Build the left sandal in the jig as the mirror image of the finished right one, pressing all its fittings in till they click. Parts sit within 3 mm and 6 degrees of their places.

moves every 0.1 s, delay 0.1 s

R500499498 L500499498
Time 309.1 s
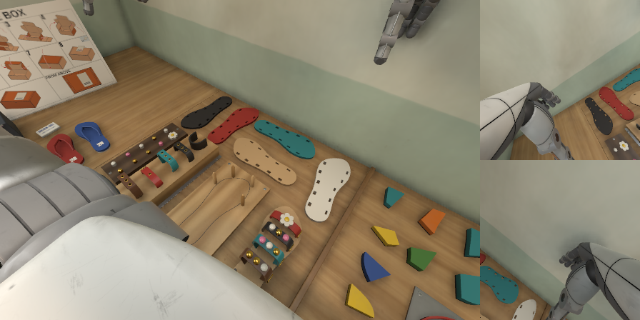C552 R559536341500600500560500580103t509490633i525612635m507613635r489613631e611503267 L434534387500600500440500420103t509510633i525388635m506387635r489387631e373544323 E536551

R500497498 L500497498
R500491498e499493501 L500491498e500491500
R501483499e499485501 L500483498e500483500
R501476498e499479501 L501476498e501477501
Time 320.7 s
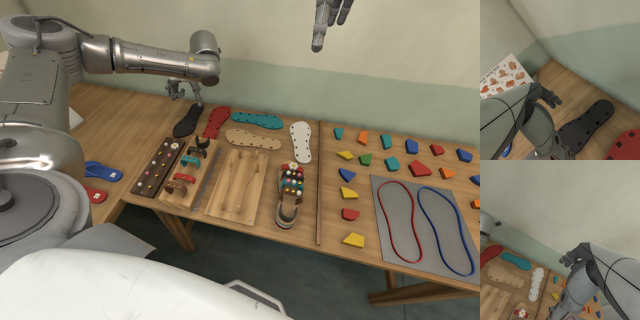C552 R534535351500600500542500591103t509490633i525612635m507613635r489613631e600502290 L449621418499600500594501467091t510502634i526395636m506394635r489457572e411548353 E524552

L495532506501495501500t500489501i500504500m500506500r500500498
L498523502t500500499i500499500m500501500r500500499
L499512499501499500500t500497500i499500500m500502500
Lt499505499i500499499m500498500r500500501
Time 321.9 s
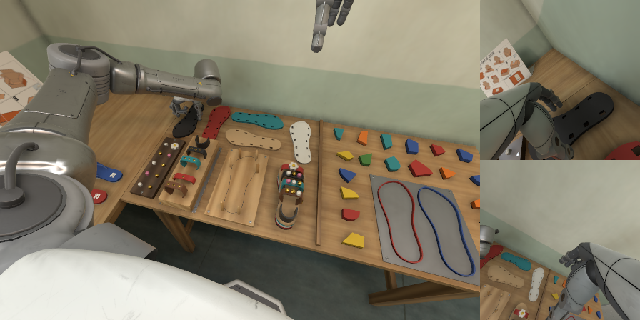C552 R534536351500600500542500591103t509490633i525612635m507613635r489613631e600502289 L448642421498600500596502474073t511494634i525404635m506404635r489457571e416560354 E524552

Lt501495500i500506500m500505500
L501501499t501495500i500506500m500505500
Lt501495500i500505500m501500500
L500501499i500505500
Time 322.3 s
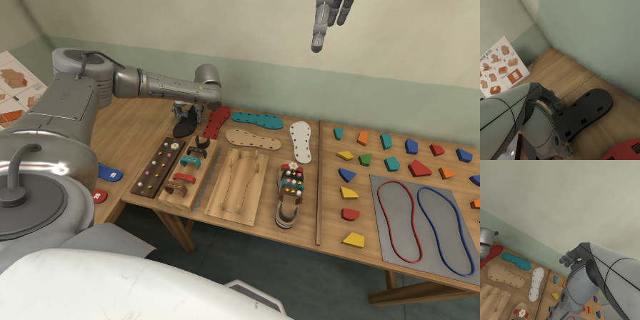C552 R534535351500600500542500591103t509490633i525612635m507613635r489613631e600502290 L448644421498600500596502473064t512490634i525412635m506409635r489457571e416561354 E524552

Lt500499500i500505500
Lt500497500i500501500m500501500
Lt500492500i500502500m500504500r500499498
Lt501489500i500502500m499505499r500500497
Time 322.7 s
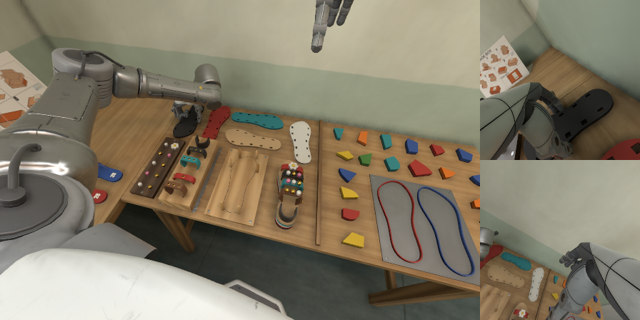C552 R534536351500600500542500591103t509490633i525612635m507613635r489613631e600502290 L448644421499600500596501473063t512491633i526414635m507408635r489457571e415561354 E524552

Lt501489500
Lt501489500i500504500r500500497
L500500499t501489500m500503500r500500497
L500495499t501489500r500500497
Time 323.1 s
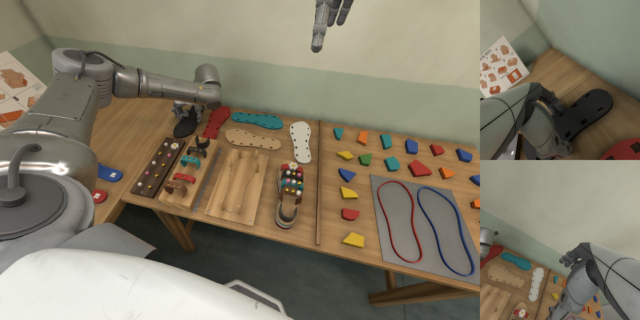C552 R534536351500600500542500591103t509490633i525612635m507613635r489613631e600502290 L448644421499600500596501473060t512489634i526415635m507410635r489457568e415561354 E524552

L500487499t501489500m500504500r500499497e503492502
L500475499t500490499i499505499r500499497
L501464498501501501500t500491499r500499497
L504460496500505500500t500491499r500499497
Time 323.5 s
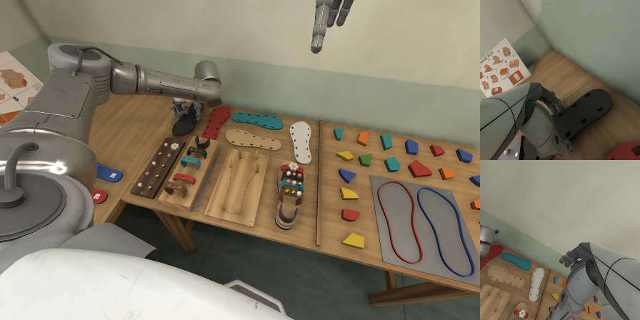C552 R534536351500600500542500591103t509490633i525612635m507613635r489613631e600502289 L447638421498600501596502473059t512488634i526415635m507410635r489456564e414556353 E524552

L508462494500510500500t500491500
L511472493500515500500t500491499r500499498
L512483492500517501500t500490499r500499499
L513491492499519500500t500490499r500499499e493491497
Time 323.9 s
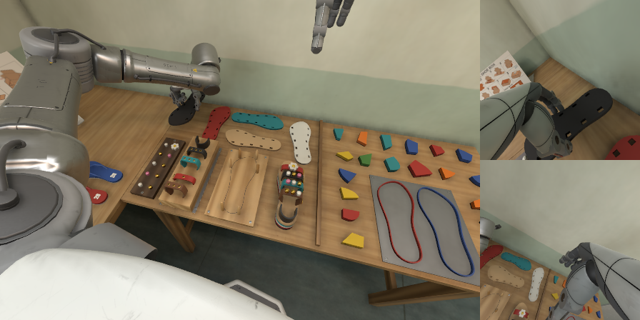C552 R534536351500600500542500591103t509490633i525612635m507613635r489613631e600502290 L451625419498600502591503458059t512488634i525415635m507410635r489454561e409549352 E524552

L514494492500519500500t500490499
L514496491500519500500t500491499
L513498491500519500500t500491499
L513498491500519500500t499491499
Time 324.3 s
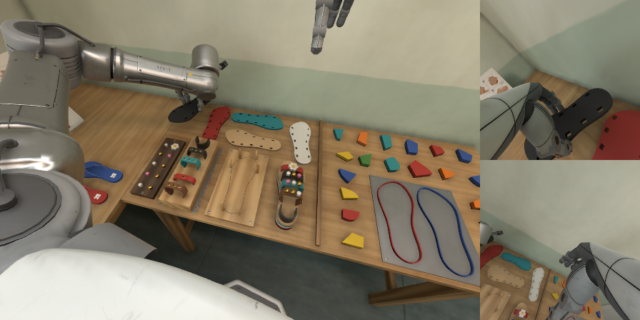C552 R534536351500600500542500591103t509490633i525612635m507613635r489613631e600502290 L456623416498600502575503434059t512488634i525415635m507410635r489454560e405547350 E524552

L513498491500519500500t499490500
L514497491499519499500t499490500
L514498491499519499500t499490500
L513498491500519500500t499490499e493495496
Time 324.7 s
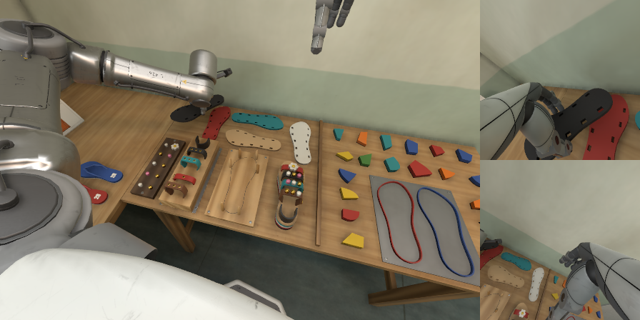C552 R534536351500600500542500591103t509490633i525612635m507613635r489613631e601502290 L462623413498600502554502416059t512488634i525415635m507410635r489454560e401546348 E524552

L513498491500520500500t499491499
L514497490500520499500t499491499
L514498490500519499500t499491499
L514498490500519500500t499490499
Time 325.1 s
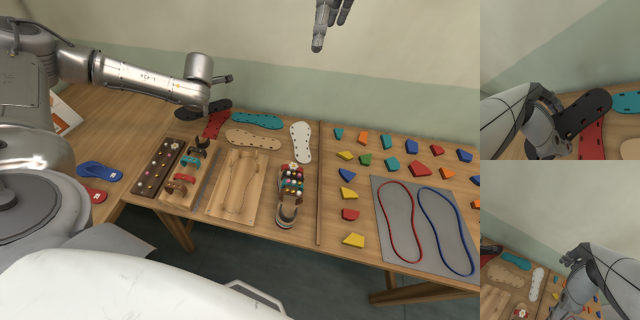C552 R535536351500600500542500591103t509490633i525612635m507613635r489613631e600502290 L468622409499600502528502404059t512488634i525415635m507410635r489454560e398544346 E524552

L513498490500519500500t499490499
L513498490500519500500t499490499
L513498489500519499500t499491499
L513498489500519499500t498491499
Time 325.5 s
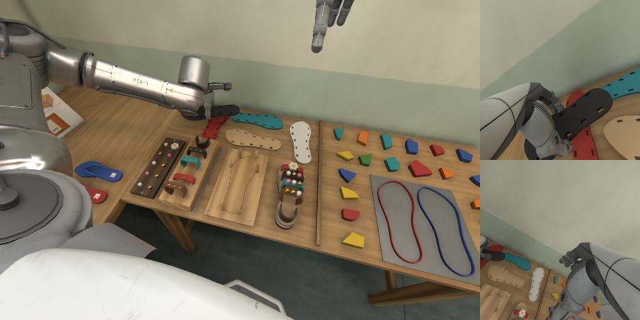C552 R535536351500600500542500591103t509490633i525612635m507613635r489613631e600502290 L473622406499600502500502400059t512488634i525415635m507410635r489454560e395543344 E524552

L513499489500519500500t498491499e498495498
L514499489500519500500t498490499m501504499e499495499
L514498488500519499500t498490499
L514498488499519499500t498490499
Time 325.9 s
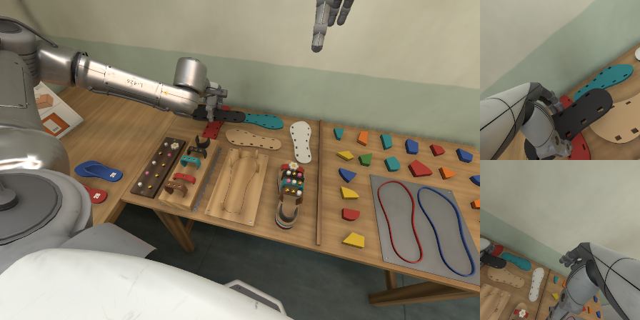C552 R535535351500600500542500591103t509490633i525612635m507613635r489613631e600502290 L479622402500600502472502404059t512488634i525415635m507410635r489454560e393541343 E524552

L513498488500519500500t498490499
L513498489500520500500t498490500
L513498488500520500500t498491500
L513499488500519499500t498490499i500504500
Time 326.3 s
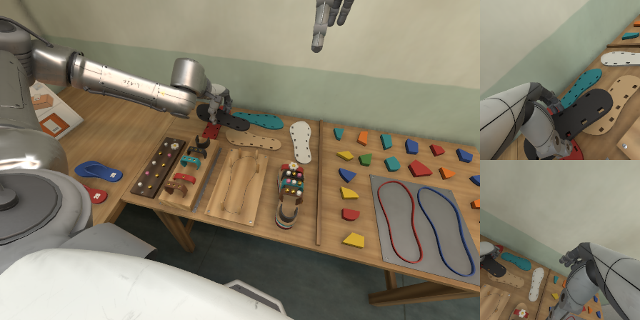C552 R535536351500600500542500591103t509490633i525612635m507613635r489613631e600502290 L484622397500600502446502416059t512488634i525415635m508410635r489454560e393540342 E524552

L513499486499519499500t498490499
L513499485499519500500t498490499m499504500
L513499483500519500500t498491499
L512500481500519500500t498491499i499505500
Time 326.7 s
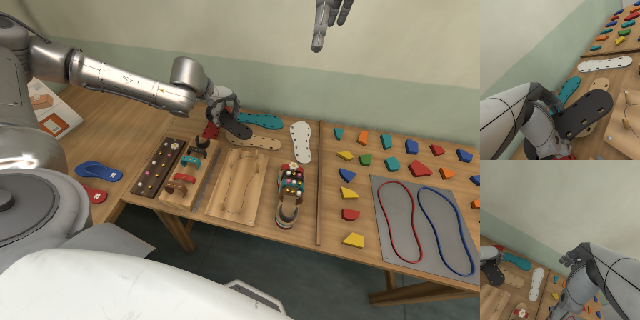C552 R535536351500600500542500591103t509490633i525612635m507613635r489613631e600502290 L490622392501600501425502434059t512488634i526414635m507410635r489454560e394538343 E524552

L511499479500519500500t498491499e506488503
L510499476500519500500t498491499e509487504
L509500473500519500500t498491499
L507501467499519500500t498491499m500504499
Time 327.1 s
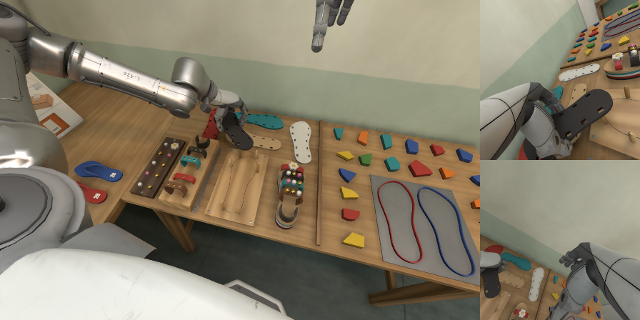C552 R535536351500600500542500591103t509490633i525612635m507613635r489613631e600502290 L494622383501600502409502458059t512488634i525415636m507410636r489454560e396534343 E524552

L506502462499519500500t498491499
L505502459499520500500t498491499
L505503458500520500500t498490499
L506502458500519500500t498490499
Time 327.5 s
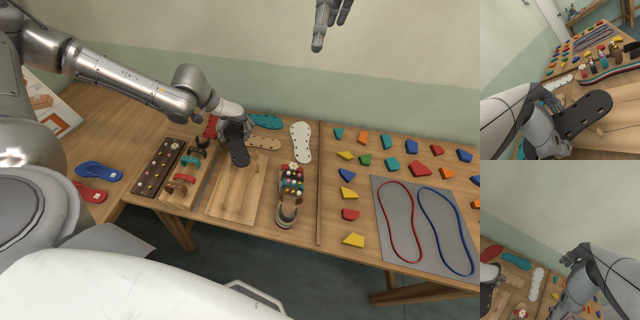C552 R535536351500600500542500591103t509490633i525612635m507613635r489613631e600502290 L496623367502600501401502485059t512488634i525415636m507410635r489454560e396530343 E524552

L506502458499519500500t498491499
L505502458499519501500t498491499e516485507
L505502459499518501500t497491499e519486508
L505502466500515500500t497490499
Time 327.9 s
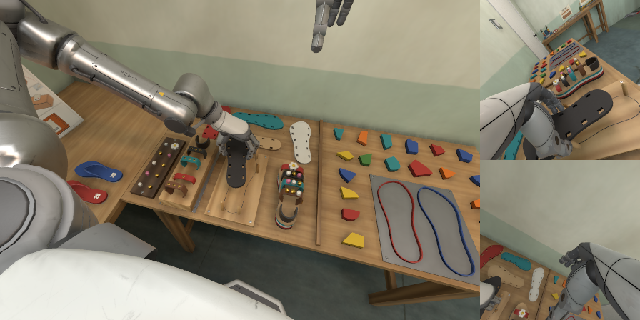C552 R535536351500600500542500591103t509490633i525612635m507613635r489613631e600502290 L498625350502600500401502513059t512488634i525415636m507410635r489454560e401525345 E524552

L504502476499511500500t497490499
L502500486499506500500t497491499
Lt497491499
Lt497491499
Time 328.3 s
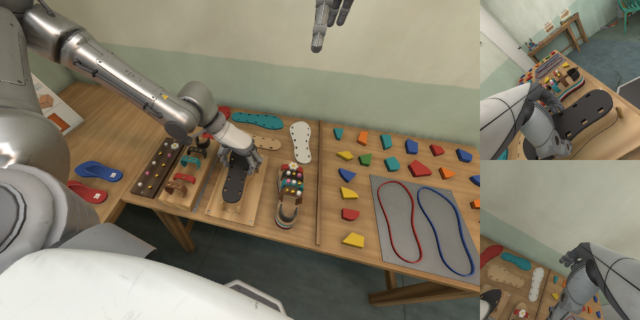C552 R534536351500600500542500591103t509490633i525612635m507613635r489613631e600502290 L499625342502600499404502526059t512488634i525415636m507410635r489454560e403524346 E524552

Lt497490499
L501501498t497490499
L502505499499500501500t497490499
L502510499498500501500t497491499
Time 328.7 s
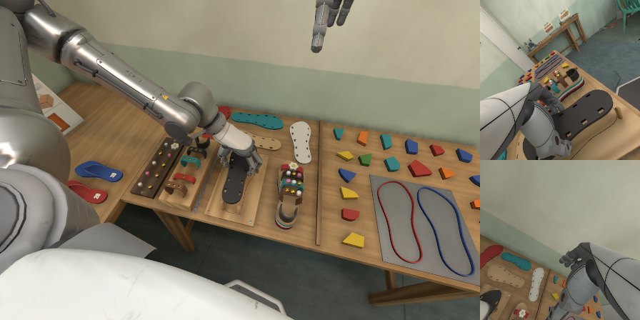C552 R534536351500600500542500591103t509490633i525612635m507613635r489613631e600502290 L499626342502600499404502526059t512488634i525415636m507410635r489454560e404524347 E524552

L502514499t497491499
L501517498t497490499
L500519498t497490499
L500520498t497490499
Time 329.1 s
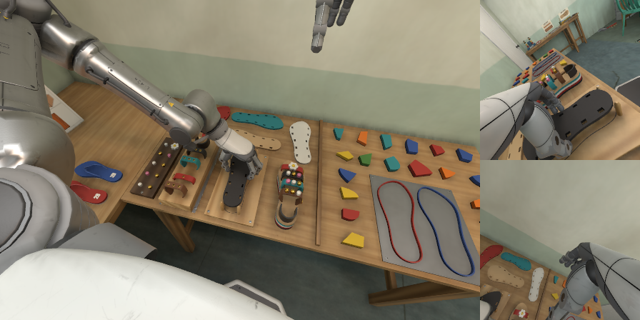C552 R534536351500600500542500591103t509490633i525612635m507613635r489613631e600502290 L499634342501600497404502526059t512488634i525415636m507410635r489454560e406530349 E524552

L500520498t497491499
L501518498t497491499
L501511498t497491499
Lt497491499
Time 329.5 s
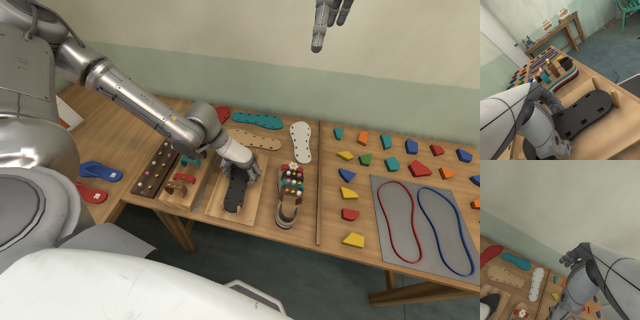C552 R534536351500600500542500591103t509490633i525612635m507613635r489613631e600502290 L499641342501600497404502526059t512488634i525415636m507410635r489454560e406537350 E524552

Lt497490499
L500500499t497490499
Lt497493500i500503500m500503500
L500501499t499498500i500501500m500501500
Lt500501500i500499500m500499500
hold
L500500499t500501500i500499500m500499500
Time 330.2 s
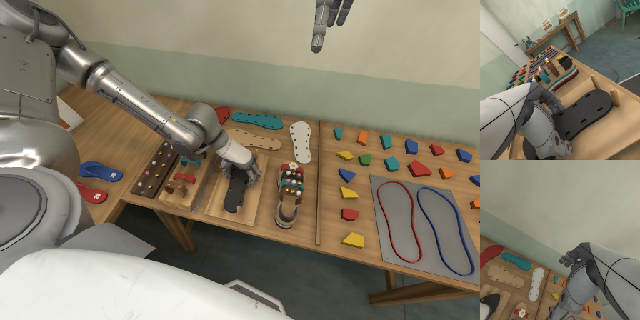C552 R534536351500600500542500591103t509490633i525612635m507613635r489613631e600502290 L499641342501600497403502526062t512489634i525413636m507408635r489454560e405537350 E524552

Lt500502500i500499500m500499500
L500499499t499504500i500497500m500497500
Lt499508500i500491500m500493500r500501503
L501496498t498510500i500488500m500491500r500502506
L501488498t499509500i500488500m500490500r501503507
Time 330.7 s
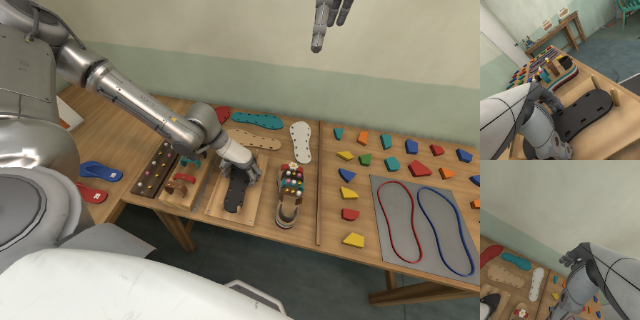C552 R534536351500600500542500591103t509490633i525612635m507613635r489613631e600502290 L499641342501600497403502526076t511496634i526405636m507402635r489455563e406537350 E524552

R501499498 L501478499t499505500m500495500r500502507
L499467502r500501505
L497461508e501462492
L492471524t500499500e493479491
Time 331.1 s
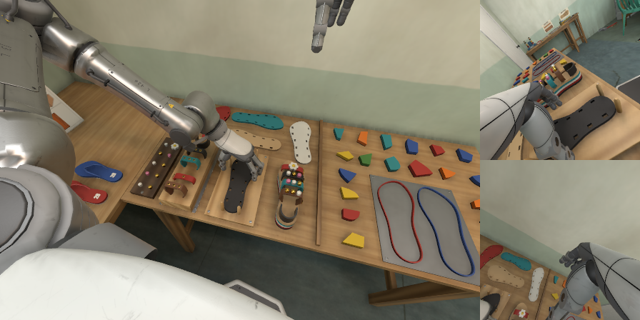C552 R535536351500600500542500591103t509490633i525612635m507613635r489613631e600502290 L498629345502600498403502526088t510501634i526398636m507397635r489457570e405525347 E524552

L487485538r500500501e490499494
L484494546
L484498549
L484499549501500501500
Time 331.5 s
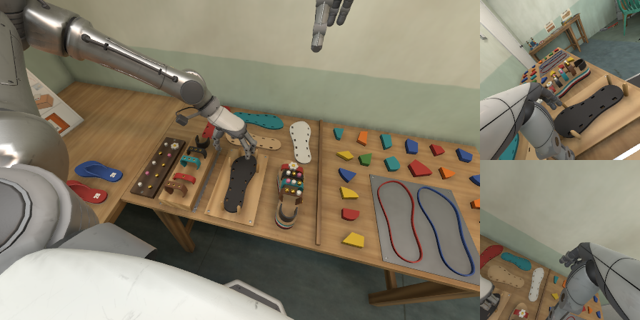C552 R534536351500600500542500591103t509490633i525612635m507613635r489613631e600502290 L492625363502600497403503526087t510500634i526398636m507397635r489457571e401527345 E524552

L484498549
L483498548e505514506
L483499549501500500500e508513507
L483499549e513513510
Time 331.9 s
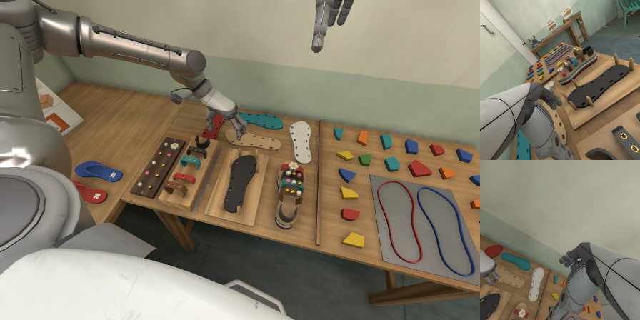C552 R535536351500600500542500591103t509490633i525612635m507613635r489613631e600502290 L485624385502600498404502526087t510500634i526398636m507397635r489457571e401533347 E524552

L483500549
L483499549
L483501548
L485508544
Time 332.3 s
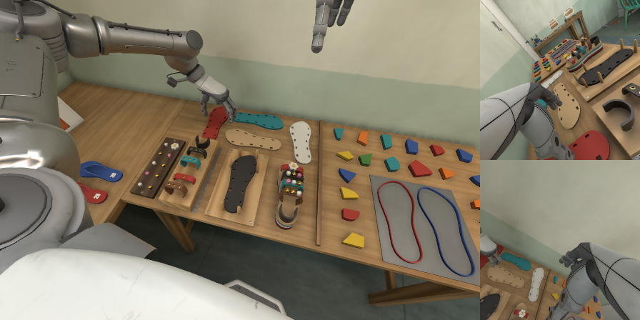C552 R535536351500600500542500591103t509490633i525612635m507613635r489613631e600502289 L478625406502600498404503526087t510500634i526398636m507397635r489457571e408540351 E524552

L487517537
L492522523502500501500e523523511
L497522509e516516506
L500513501
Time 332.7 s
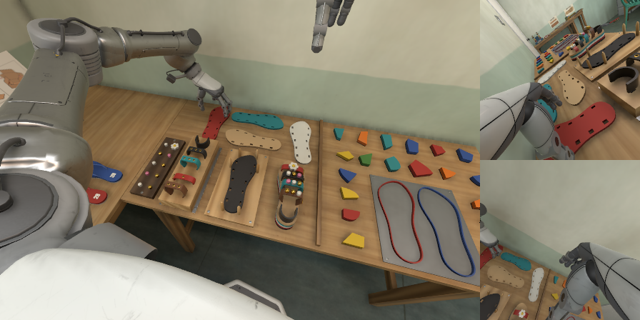C552 R535536351500600500542500591103t509490633i525612635m507613635r489613631e600502289 L474634417502600499404502527087t510500634i526398636m507397635r489457571e416549355 E524552

hold
hold
hold
L501506499t500498500m500502500
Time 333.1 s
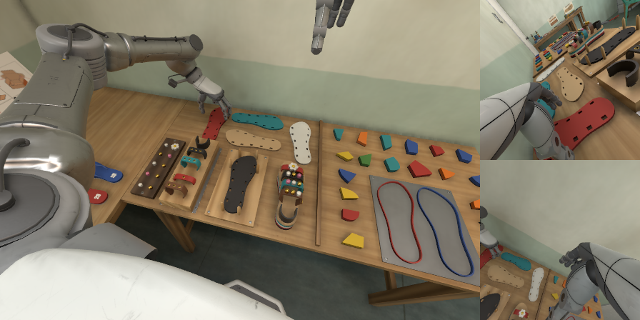C552 R535536351500600500542500591103t509490633i525612635m507613635r489613631e601502290 L474635417502600499404502527087t510500634i526398636m507397635r489457571e417550355 E524552

L501513499500499499500t501494500i500503500m500505500
L501517499
L500516499t501495500i500503499m500505500
L501513499501500500500t501495500i500503499m500505500
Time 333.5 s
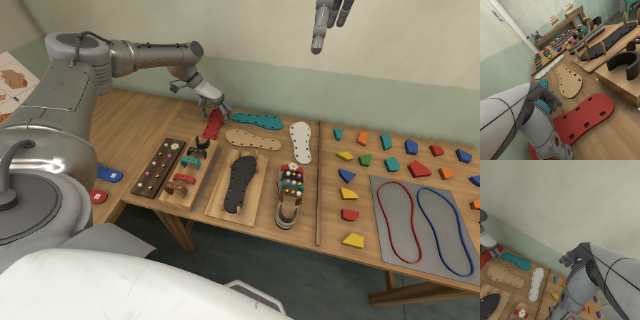C552 R535536351500600500542500591103t509490633i525612635m507613635r489613631e601502289 L474642417503600499403503526077t511495634i525401636m507402635r489457571e418555355 E524552

L501511498t501495500i500504500m500505500
L500506498t501495500i500506500m500505500
Lt501495500i500507500m500505500
Lt501494500m500505500
